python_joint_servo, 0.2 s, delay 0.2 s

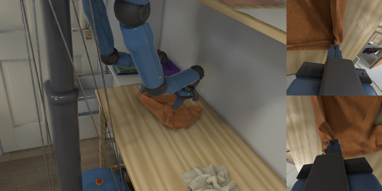R joints -21 20 68 15 -100 -75, 462 -10 852, -28 17 -95, 96 15 -25, 4. L joints 2 8 78 -2 -112 -91, 388 234 827, -43 1 -90, -90 -2 43, 4. Torso joints 776. Base. Camera -290 -1008 1665, 41 75 -52, 89 -44 7
right.servo_j([-0.360, 0.347, 1.189, 0.264, -1.737, -1.318])
right.gripper.move(0.004)
left.servo_j([0.039, 0.147, 1.357, -0.031, -1.951, -1.594])
left.gripper.move(0.004)
torso.move(0.776)
base.move(0.000, 0.000, 0.000)

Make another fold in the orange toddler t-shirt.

right.servo_j([-0.324, 0.534, 0.748, 0.306, -1.596, -1.584])
right.gripper.move(0.000)
left.servo_j([0.043, 0.266, 1.100, -0.026, -1.942, -1.523])
left.gripper.move(0.006)
torso.move(0.780)
